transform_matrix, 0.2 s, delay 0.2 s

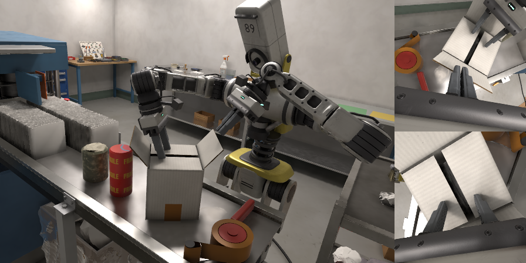R 502 -69 185, -17 28 -94, 85 53 0, 53. L 400 58 268, 51 -34 -79, -43 -90 11, 3. Base. Camera 1035 467 541, -74 -58 -36, -64 76 10
right matrix: -0.504 0.846 -0.175 0.502 0.799 0.534 0.277 -0.069 0.328 0.000 -0.945 0.185; gripper: 0.053
left matrix: 0.744 -0.431 0.511 0.400 -0.281 -0.896 -0.345 0.058 0.606 0.113 -0.788 0.268; gripper: 0.003
base: 0.000 0.000 0.000

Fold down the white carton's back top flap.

right matrix: -0.503 0.846 -0.175 0.502 0.800 0.533 0.277 -0.069 0.327 -0.001 -0.945 0.183
left matrix: 0.728 -0.404 0.554 0.379 -0.287 -0.913 -0.289 0.059 0.623 0.051 -0.781 0.234; gripper: 0.007
